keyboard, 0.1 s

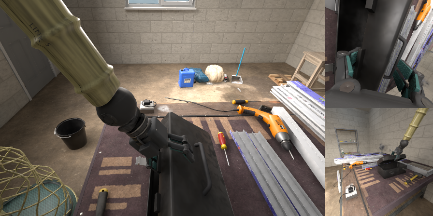R 39 399 290, 59 81 -1, 81 -59 -2, 91. Camera 654, 1 59 80, 100 -1 0

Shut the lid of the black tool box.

> a10 f13 w1 l3 x1
